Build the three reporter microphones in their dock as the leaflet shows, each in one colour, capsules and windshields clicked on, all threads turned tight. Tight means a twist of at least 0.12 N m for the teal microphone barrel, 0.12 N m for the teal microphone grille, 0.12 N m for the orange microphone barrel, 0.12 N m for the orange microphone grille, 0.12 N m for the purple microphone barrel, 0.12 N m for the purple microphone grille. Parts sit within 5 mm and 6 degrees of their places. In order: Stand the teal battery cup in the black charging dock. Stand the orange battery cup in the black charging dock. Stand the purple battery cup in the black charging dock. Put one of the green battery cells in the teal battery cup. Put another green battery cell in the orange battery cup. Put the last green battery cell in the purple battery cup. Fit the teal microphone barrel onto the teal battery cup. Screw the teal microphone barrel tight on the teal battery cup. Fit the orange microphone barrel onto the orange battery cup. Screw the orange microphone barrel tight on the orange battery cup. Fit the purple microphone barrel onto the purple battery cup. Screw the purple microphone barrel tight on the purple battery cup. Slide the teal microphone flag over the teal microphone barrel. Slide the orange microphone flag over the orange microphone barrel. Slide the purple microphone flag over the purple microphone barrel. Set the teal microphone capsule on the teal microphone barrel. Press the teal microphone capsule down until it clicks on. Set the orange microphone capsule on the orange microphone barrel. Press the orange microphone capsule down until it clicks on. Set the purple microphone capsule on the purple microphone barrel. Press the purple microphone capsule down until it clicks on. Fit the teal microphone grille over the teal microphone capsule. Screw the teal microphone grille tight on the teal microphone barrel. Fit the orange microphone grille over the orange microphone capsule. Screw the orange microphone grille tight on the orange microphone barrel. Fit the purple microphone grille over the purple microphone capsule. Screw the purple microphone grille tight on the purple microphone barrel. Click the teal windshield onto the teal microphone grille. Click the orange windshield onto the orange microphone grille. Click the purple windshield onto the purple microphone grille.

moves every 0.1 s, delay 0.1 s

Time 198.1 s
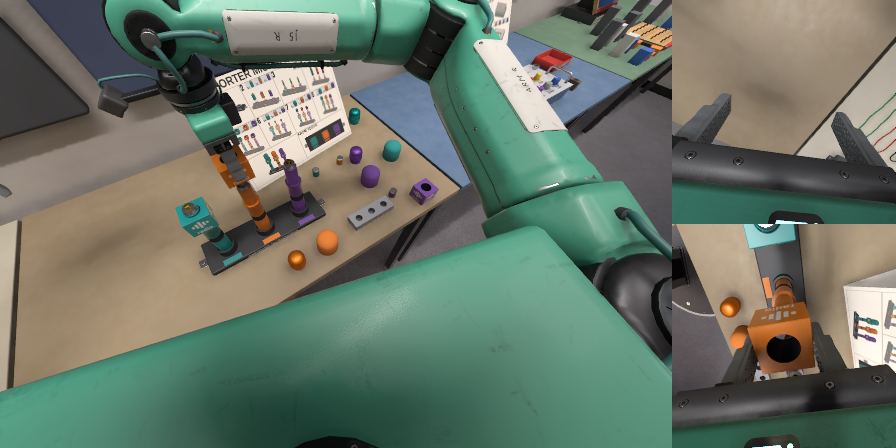C560 R452581326500600500444500583053e541538353 L363571292500600500443500418110e343550208

hold
hold
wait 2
R502499500
hold
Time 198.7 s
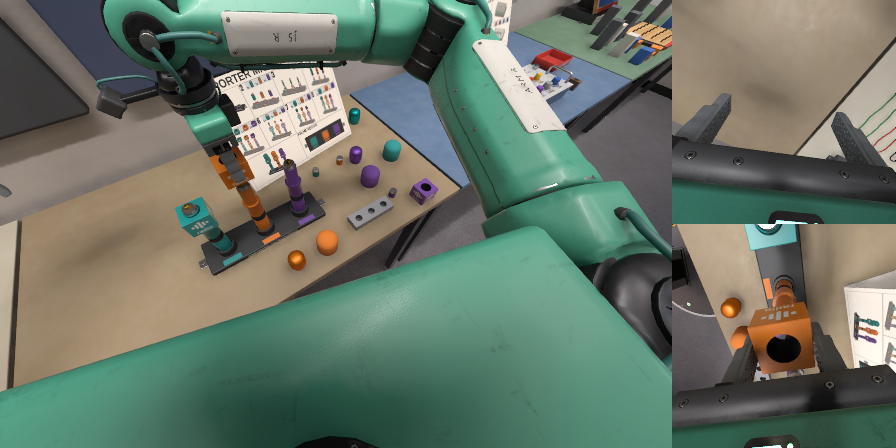C560 R453581326500600500444500583053e541538353 L362571292500600500443500418110e343550208

hold
hold
R501504500500501500500
R501510501
R501515501499501500500
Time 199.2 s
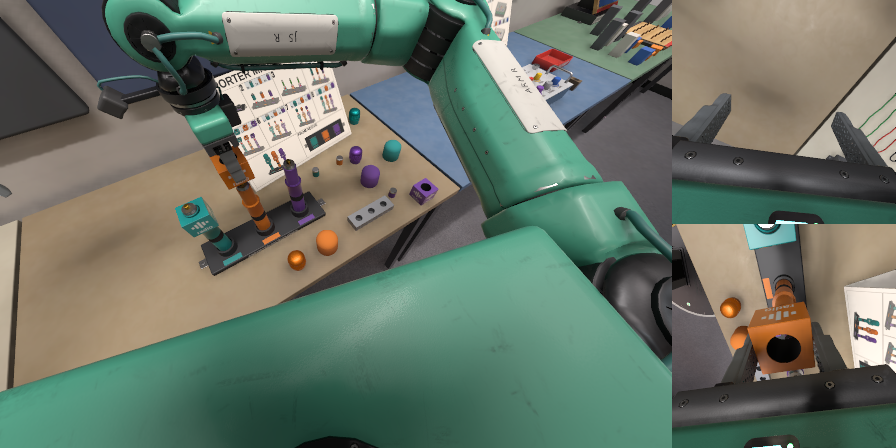C560 R452583326500600500444500583053e541539353 L362571292500600500443500418110e343550208

R501518500
R501519499500500500500
R501519499
R502519499
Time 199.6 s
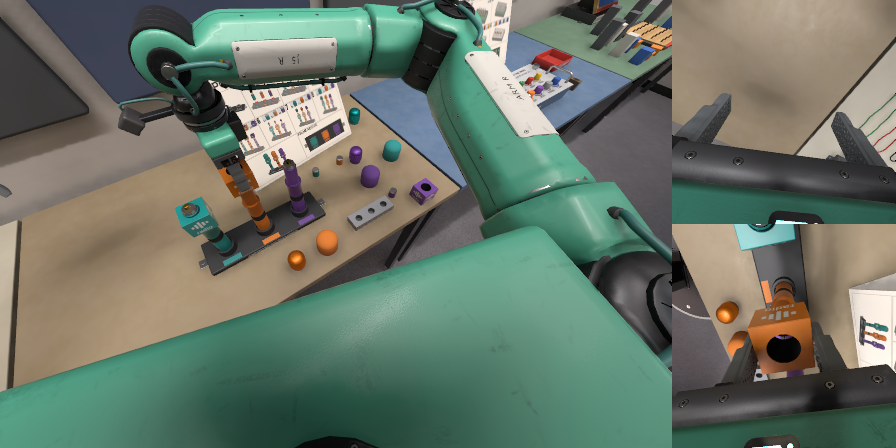C560 R452591326500600499445501583053e541544354 L362571292500600500443500418110e343550208

R502519499
R501519500
R501518500
R502513499
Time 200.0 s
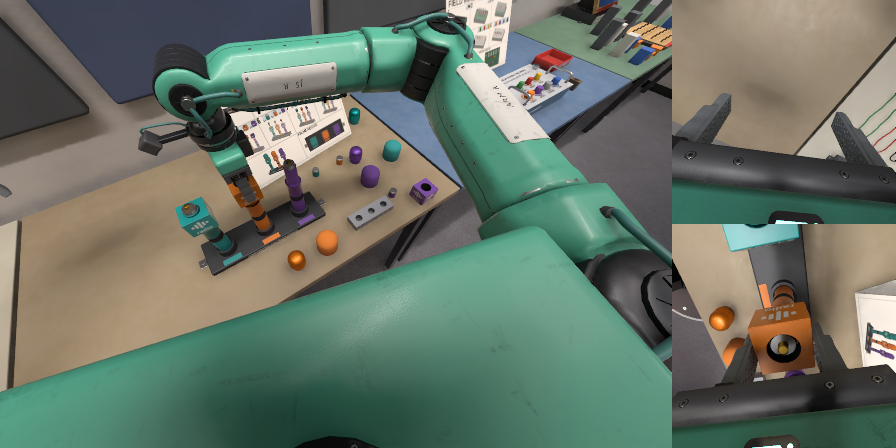C560 R452601326500600499445501583053e541549354 L362571292500600500443500418110e343550208

R502507499
hold
hold
R501499499500500500500
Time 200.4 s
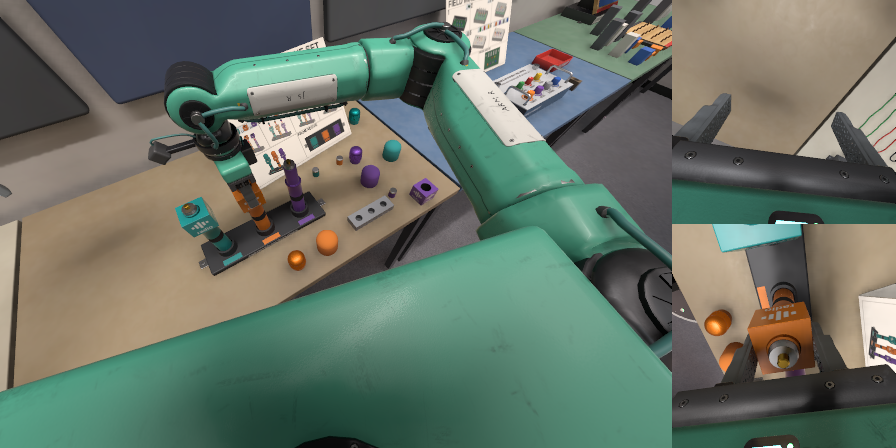C560 R452602326499600499445500583053e541550355 L362571292500600500443500418110e343550208

hold
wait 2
R502499500500500500515
hold
hold
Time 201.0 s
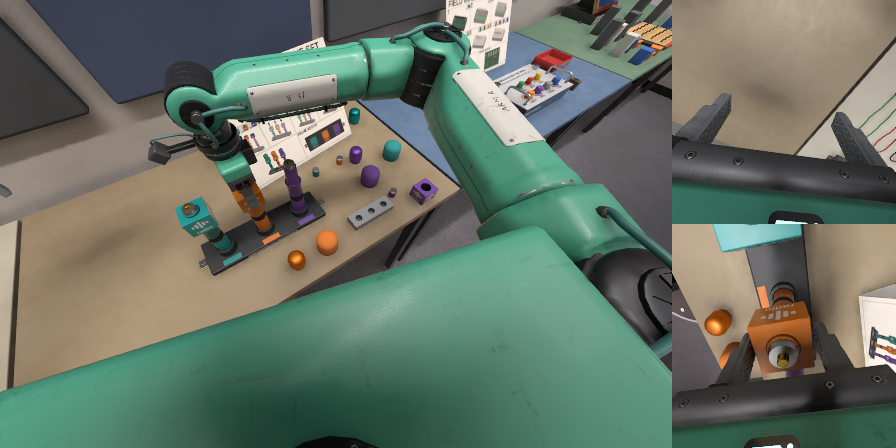C560 R452602326500600499445500583068e541550355 L362571292500600500443500418110e343550208

R501499499
R501496499
R501487499
R502476500
R506467502
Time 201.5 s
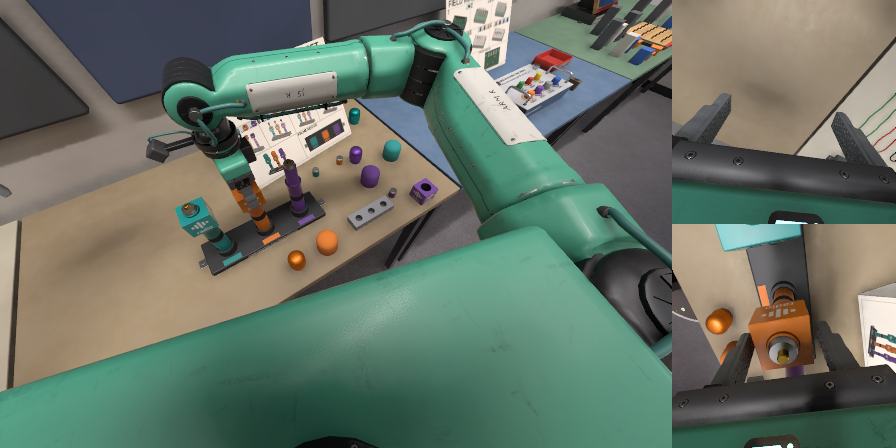C560 R452599326500600499445500583068e541547354 L362571292500600500443500418110e343550208

R514466506500500500506
R527473513
R539482518
R546487521
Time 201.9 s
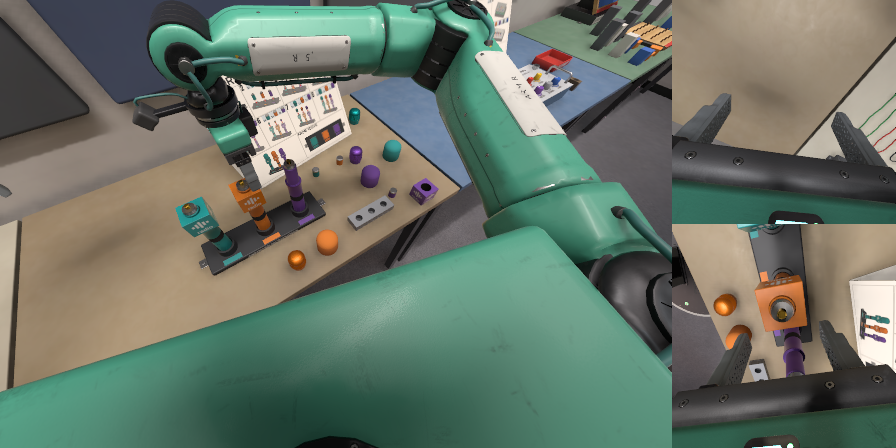C560 R461586331500600500444500583074e553542356 L363571292500600500443500418110e343550208

R550491521
R551496520
R550502519
R549511518
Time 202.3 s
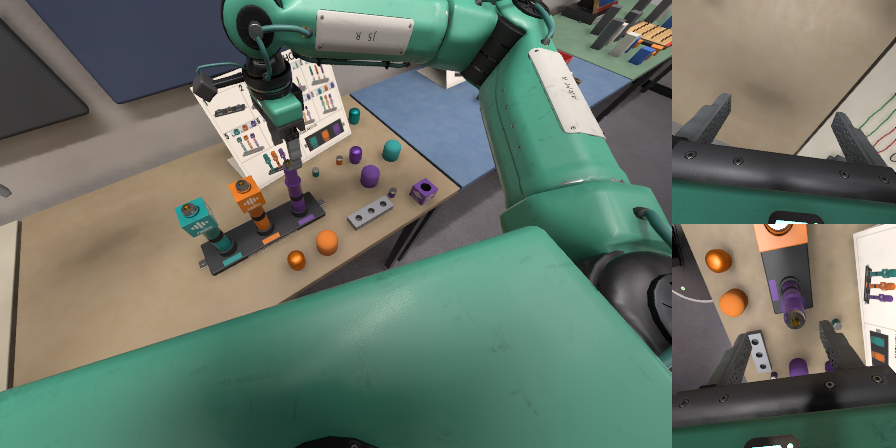C560 R482584341499600500445500583074e575543355 L362571292500600500443500418110e342550208

R548519516
R547523514
R547524513499499500500e546515485
R547524512e545512482
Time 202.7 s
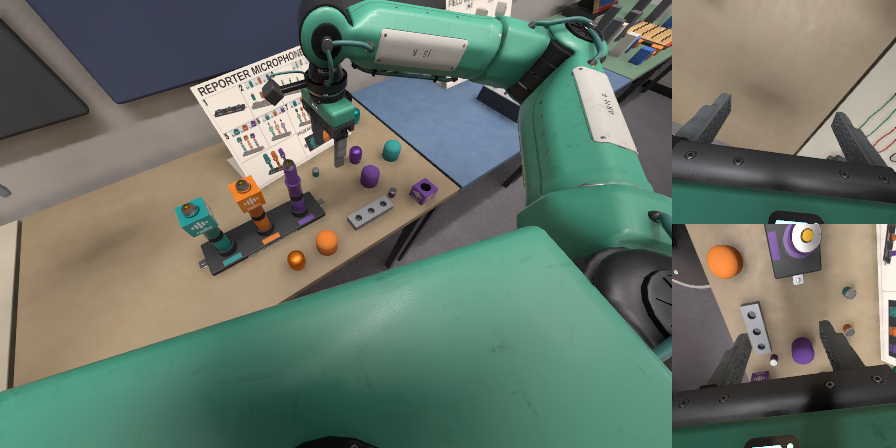C560 R504594349500600499444500583074e597550350 L362571291500600500443500418110e342550208

R548525511
R548525510
R548525509
R548525508
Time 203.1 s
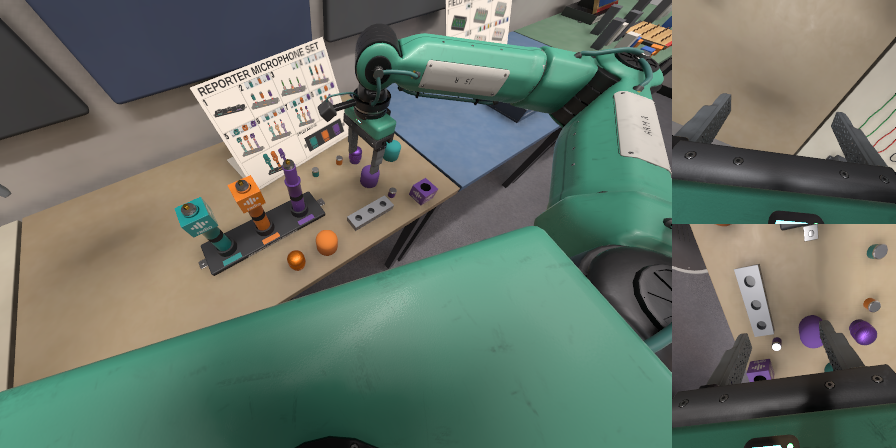C560 R522604353500600499444500583074e617556339 L362571292500600500443500418110e342550208

R548525507
R548524507
R548524505
R548524504
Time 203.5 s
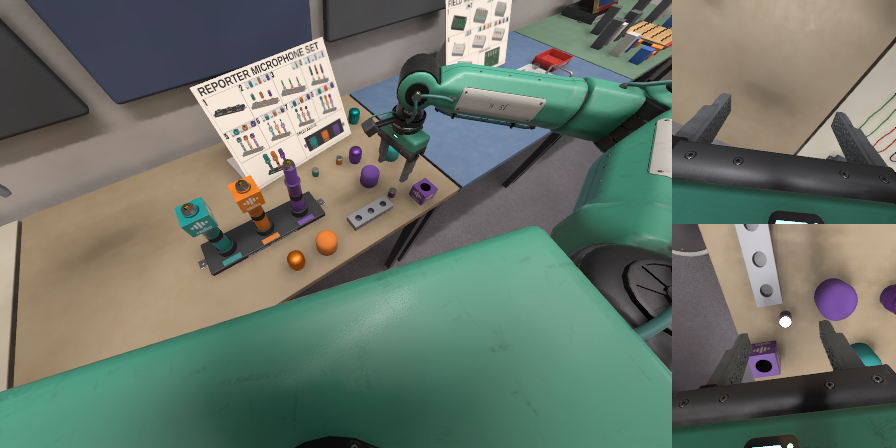C560 R543615357500600499444500583074e633560325 L362571292500600500443500418110e342550208

R547524503
R544522502
R537518501
R525512500
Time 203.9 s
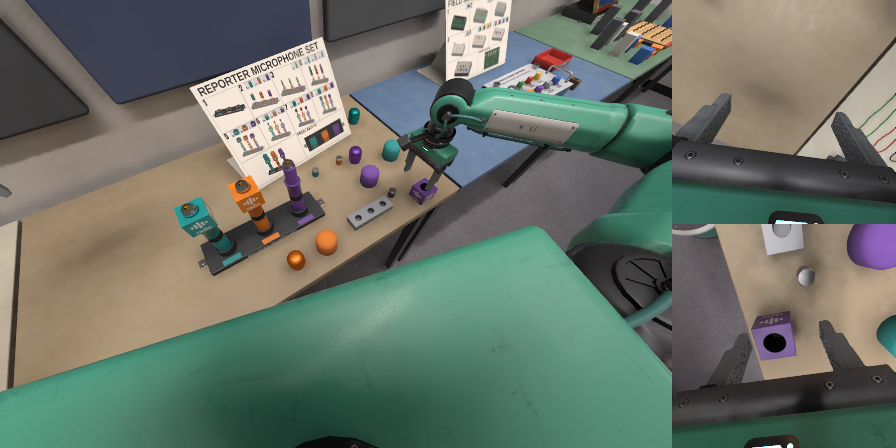C560 R563625359500600499444501583074e644560312 L362571292500600500443500418110e342550208

R514506500
R506502500
hold
hold
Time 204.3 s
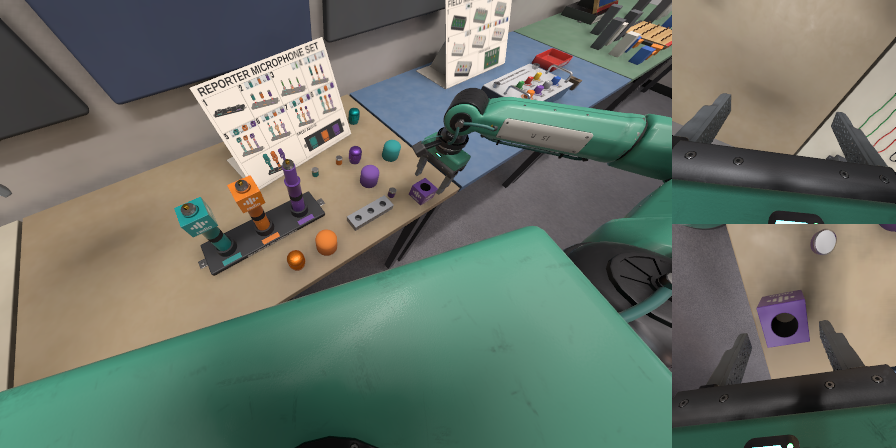C560 R568628359500600499444501583074e646560309 L362571292500600499443500418110e342550208

hold
hold
hold
R499499499
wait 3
R499505499501499501500
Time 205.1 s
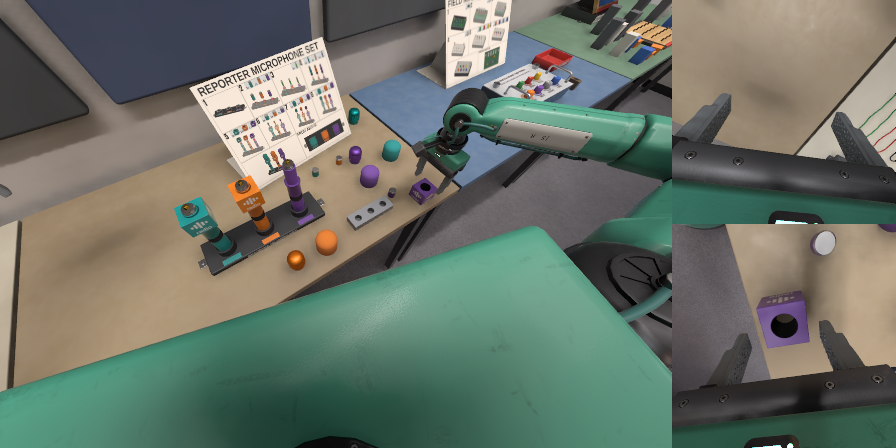C560 R568628359500600499444501583074e645560309 L362571292500600500443500418110e342550208

R498511499
R499514499e498499504
R500515499
R501515500
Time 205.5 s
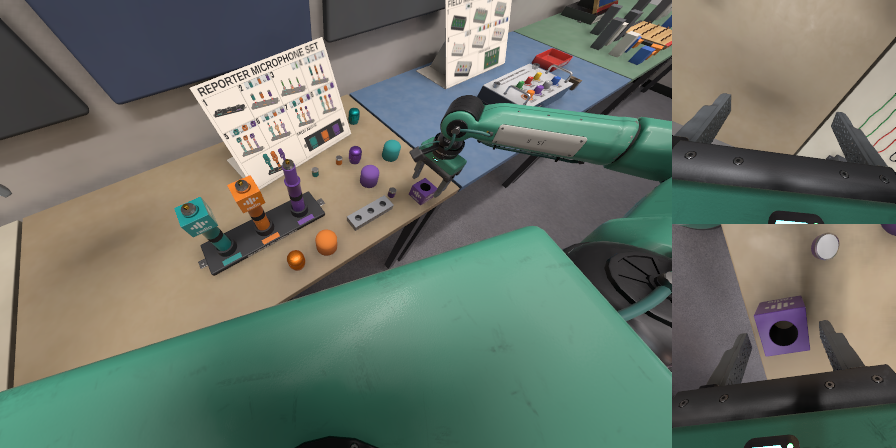C560 R567633359499600500443500582074e645560310 L362571292500600500443500418110e342550208

R501515499
R501511499
R500506499
R500502499
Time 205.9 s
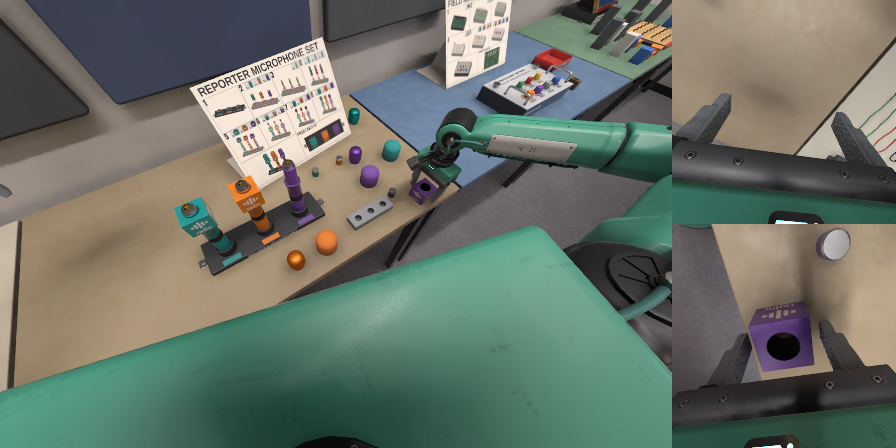C560 R567639359499600500443500582074e644562311 L362571292500600499443500418110e342550208

hold
hold
R500499499500500500469
hold
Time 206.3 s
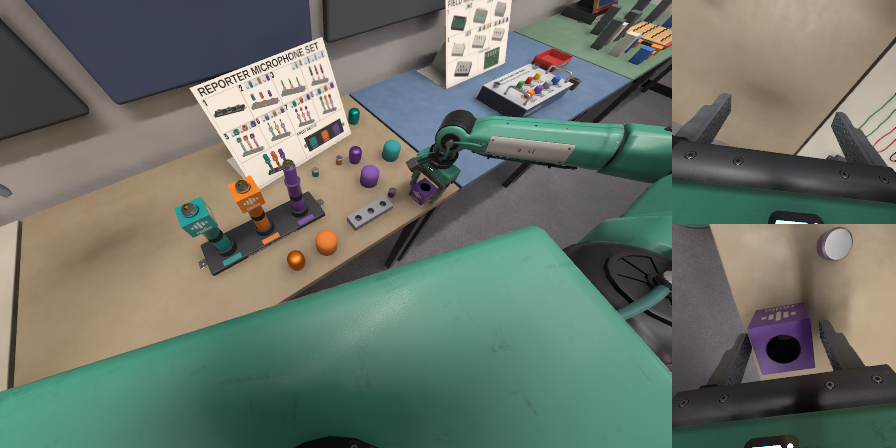C560 R567639359499600500443500582072e644562311 L362571292500600500443500418110e342550208

hold
hold
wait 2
R499489499
R495478498
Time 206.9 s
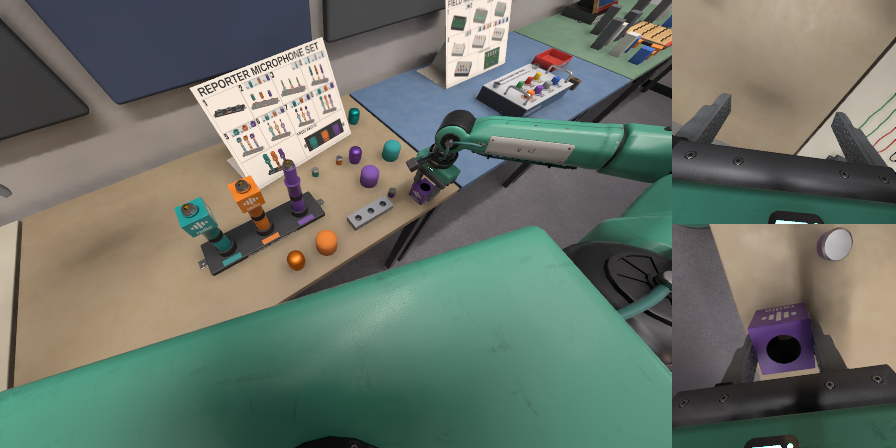C560 R567639359500600500443500582053e644561311 L362571292500600500443500418110e342550208

R483469496
R470465494
R460465493
R456467492
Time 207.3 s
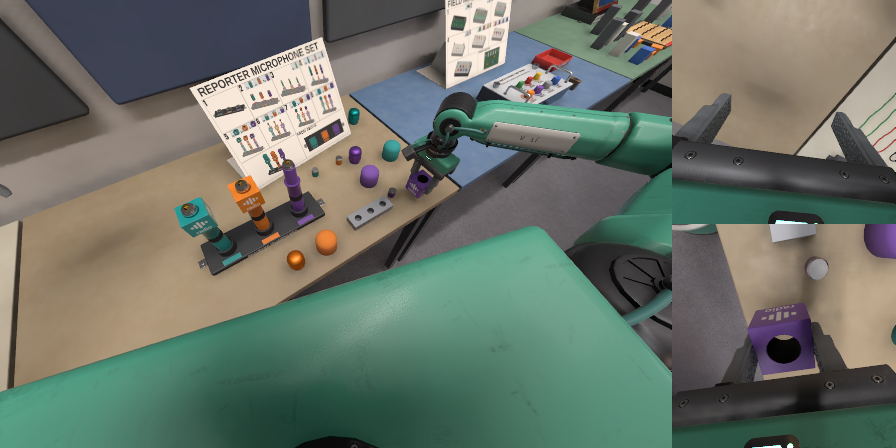C560 R558625357500600500443499582053e640560318 L362571292500600500443500418110e342550208

R455468491e472493534
R455469491e469492534
R454469491e466492534
R454469490
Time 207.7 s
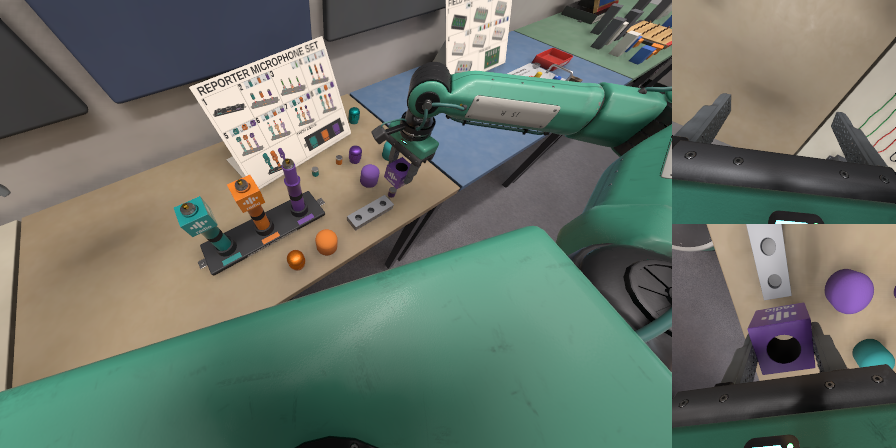C560 R535610353499600500443499582053e626557332 L362571292500600500443500418110e342550208

R455470491
R455470491
R455469491
R455469491500500500500
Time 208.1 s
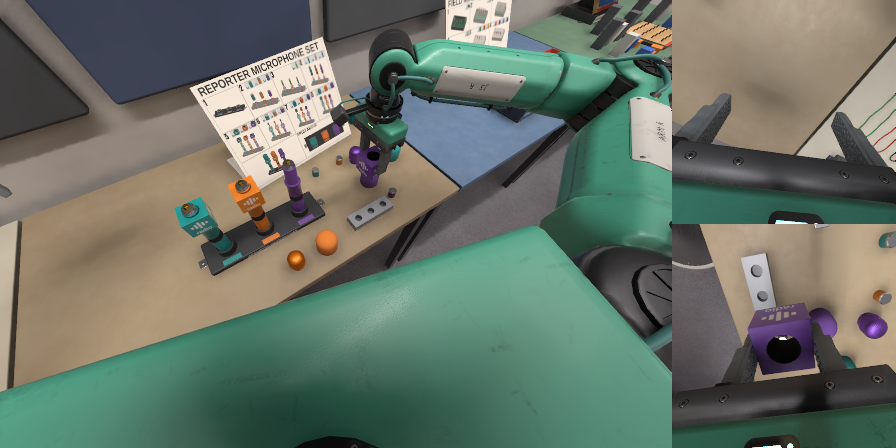C560 R518598349499600500443500582053e608552345 L362571292500600499443500418110e342550208

R455469491e452480521
R455469491
R454471491
R454476491
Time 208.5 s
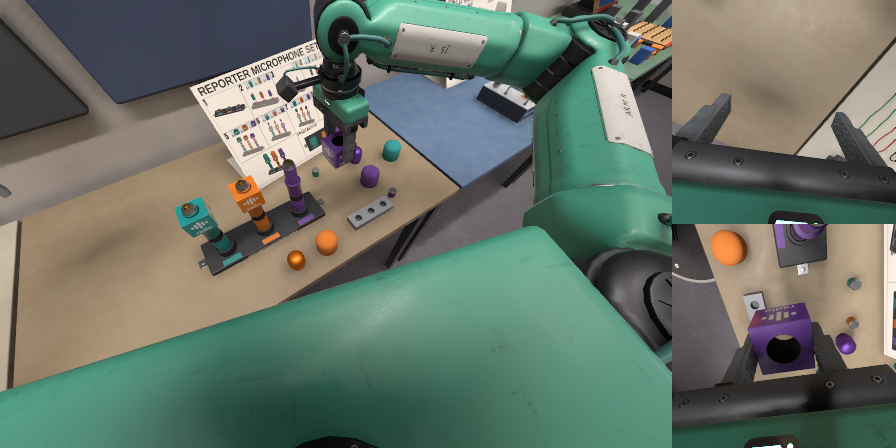C560 R495583345500600500443500582053e586544353 L362571292500600500443500418110e342550208

R455487491501501500500
R458498492
R469502494
R482502496
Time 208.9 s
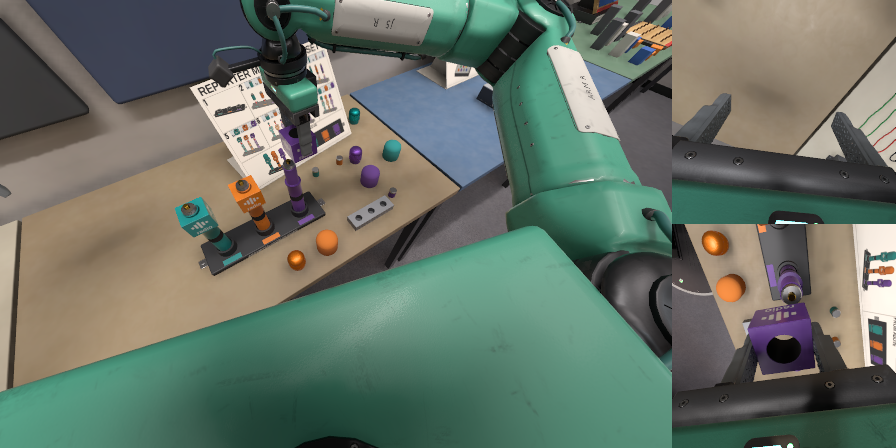C560 R478581342500600500444500583053e568541355 L362571292500600500443500418110e343550208

R493501498
hold
hold
hold
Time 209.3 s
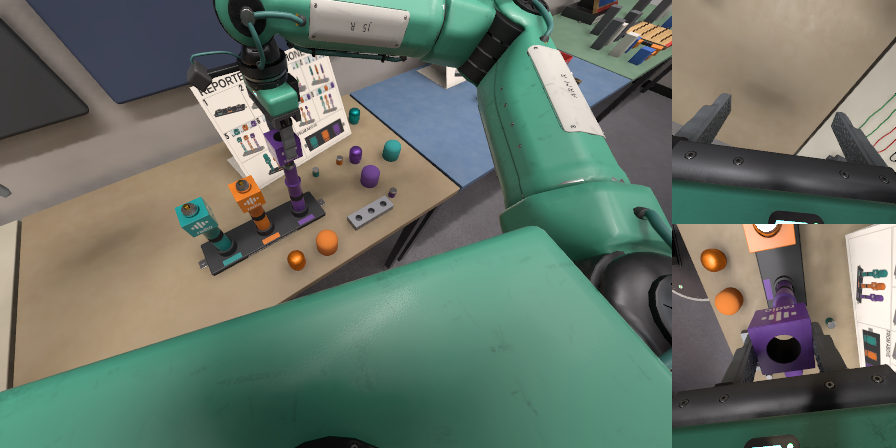C560 R475581341500600500444500583053e566541356 L362571292500600500443500418110e342550208

hold
hold
R502499499
R503499499
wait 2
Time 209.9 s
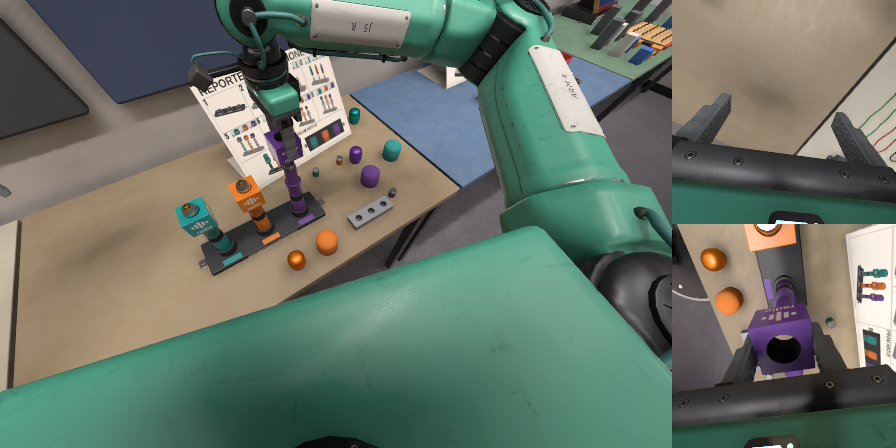C560 R475581341500600500444500583053e566541356 L362571292500600500443500418110e342550208

hold
R500505501
R500511502
R500515501
R501518500
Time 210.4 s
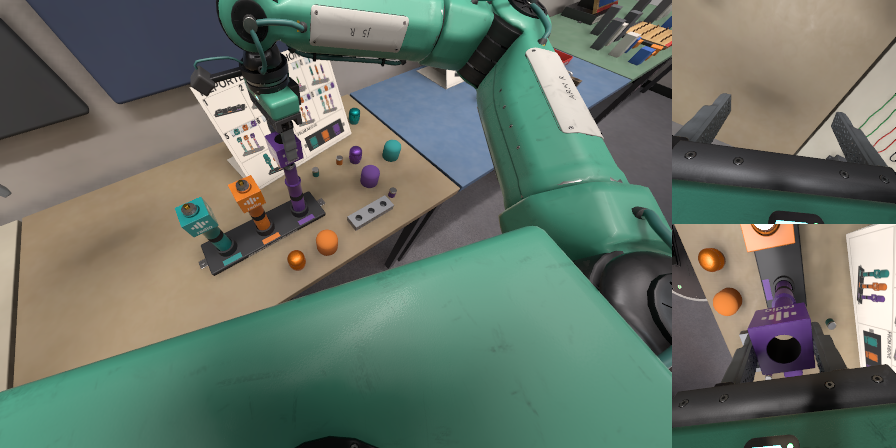C560 R475586342500600500444500583053e566543356 L362571292500600500443500418110e342550208

R502519499
R502519499
R501519500e501509501
R501519500e501509501
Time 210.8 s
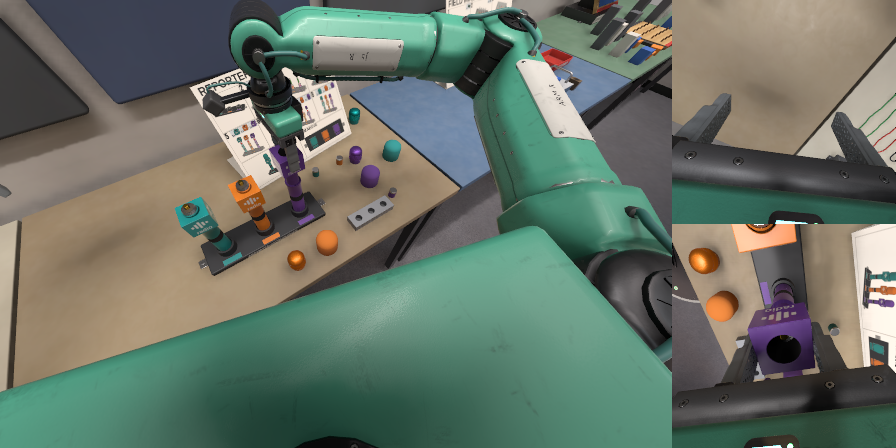C560 R475593342500600500444500583053e566548356 L362571292500600500443500418110e342550208

R502519499e500509500 Le499502502
R502518499
R501513500
R501507500
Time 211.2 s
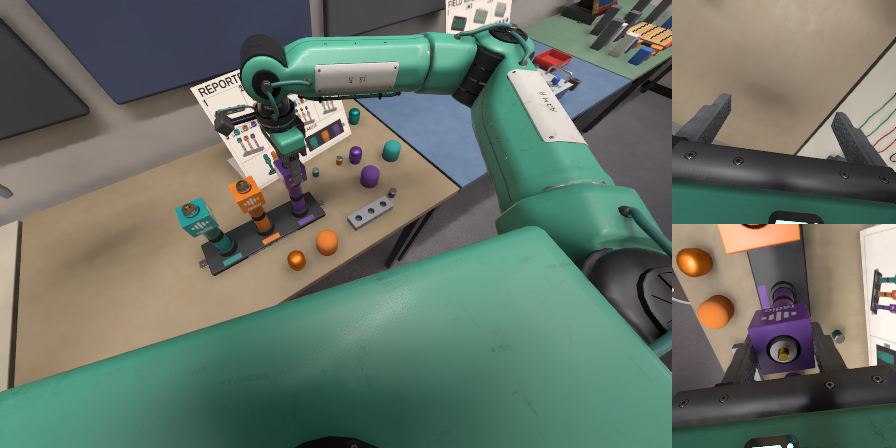C560 R475602342500600500444500583053e567552356 L362572292500600500443500418110e342551208

hold
hold
hold
R501499500
hold
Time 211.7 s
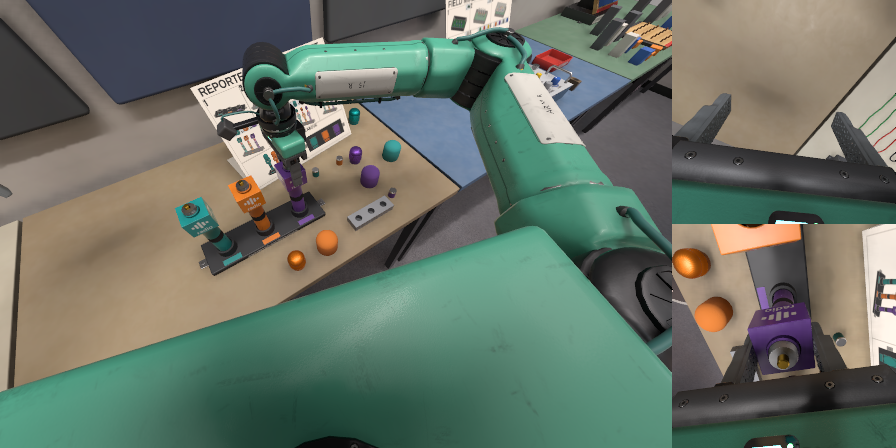C560 R474603342500600500444500583053e567552356 L362572292500600500443500418110e342551208

hold
hold
R501500499500500500515
hold
hold
